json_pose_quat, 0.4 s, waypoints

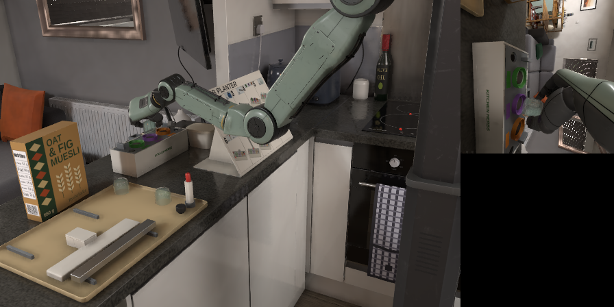R 839 -151 141, 37 -66 -65, 87 49 -1, 25, tips 20 25 149, 20 84 150, 8 54 76, -13 52 67. Base. Camera -173 976 603, 48 -80 -37, -86 -50 -4
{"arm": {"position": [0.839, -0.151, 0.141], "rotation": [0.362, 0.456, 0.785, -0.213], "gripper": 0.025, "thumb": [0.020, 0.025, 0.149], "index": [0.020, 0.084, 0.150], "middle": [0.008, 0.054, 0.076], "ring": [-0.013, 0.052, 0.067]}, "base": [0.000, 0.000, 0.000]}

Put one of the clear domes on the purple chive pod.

{"arm": {"position": [0.840, -0.149, 0.136], "rotation": [0.366, 0.452, 0.785, -0.211], "gripper": 0.010, "thumb": [0.020, 0.035, 0.147], "index": [0.021, 0.073, 0.148], "middle": [0.009, 0.054, 0.076], "ring": [-0.013, 0.051, 0.068]}}
